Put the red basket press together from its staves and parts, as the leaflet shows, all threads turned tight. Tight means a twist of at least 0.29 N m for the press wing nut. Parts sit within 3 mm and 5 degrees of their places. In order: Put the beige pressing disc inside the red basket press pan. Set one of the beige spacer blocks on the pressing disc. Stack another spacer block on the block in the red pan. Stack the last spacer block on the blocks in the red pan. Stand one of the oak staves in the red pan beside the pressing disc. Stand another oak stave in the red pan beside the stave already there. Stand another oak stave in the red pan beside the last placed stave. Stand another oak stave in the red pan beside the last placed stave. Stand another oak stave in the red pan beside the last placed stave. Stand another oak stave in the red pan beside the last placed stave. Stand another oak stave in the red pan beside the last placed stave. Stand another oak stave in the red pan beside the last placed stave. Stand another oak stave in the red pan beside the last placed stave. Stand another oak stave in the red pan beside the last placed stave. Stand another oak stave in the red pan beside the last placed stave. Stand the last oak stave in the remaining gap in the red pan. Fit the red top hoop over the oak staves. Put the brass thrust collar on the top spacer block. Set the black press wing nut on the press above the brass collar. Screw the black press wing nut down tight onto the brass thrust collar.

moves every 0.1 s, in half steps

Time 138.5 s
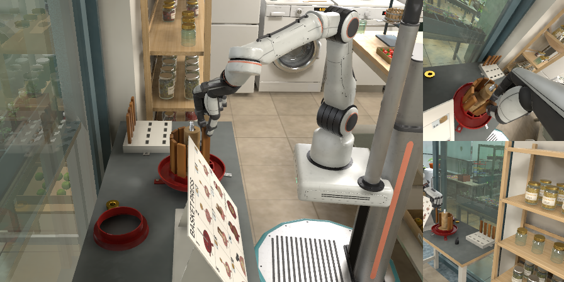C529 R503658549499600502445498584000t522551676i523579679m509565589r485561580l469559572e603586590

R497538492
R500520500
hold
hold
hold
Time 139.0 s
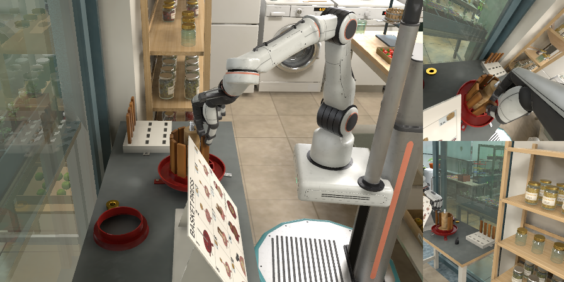C529 R503664547499600501446499584000t522551676i523579679m509565589r485561580l469559572e602587589

hold
hold
R501498504
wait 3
R500500502500502502500
R497502505500506502500
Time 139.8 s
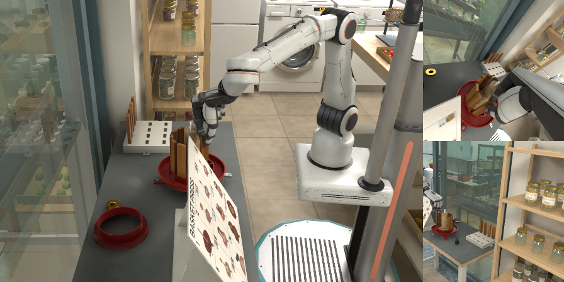C529 R502664547499600501447498585000t522551676i523579679m509565589r485561580l469559572e602587589

R493504505500508500500
R491504505500508500500
R495504505500506500500
R500506502
R502508502
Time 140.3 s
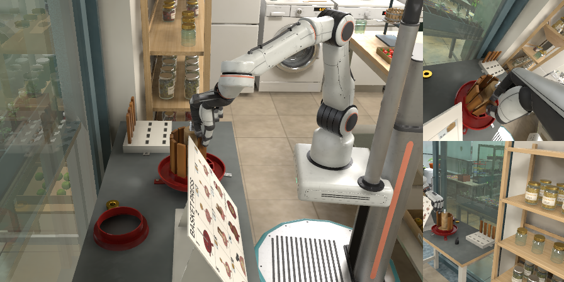C529 R501666548499600502452498588000t522551676i523579679m509565589r485561580l469559572e600587588

R502508502
R502508502
R502508502
R500506502502500502500
R500506500505500503500
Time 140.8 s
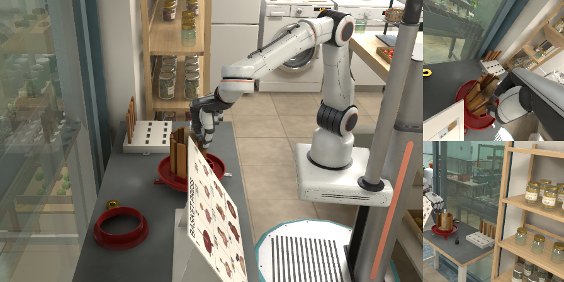C529 R501669548498600503452497588000t522551676i523579679m509565589r485561580l469559572e599588587

R502508500507500503500
R504508499507500503500
R502508500507500505500
R502510500507500505500
R502510500507500503500
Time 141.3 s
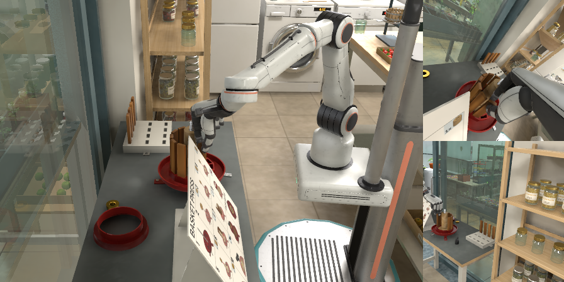C529 R501672548494599509452489587000t522552676i523579679m509565589r485561580l469559572e598588585

R504510499507500503500
R502506502507500503500
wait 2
Rt502506498i501492497
R502500502t500502499i500497499
Rt500499500i500501500
Rt500499500i500501500
Rt500499500i500502500
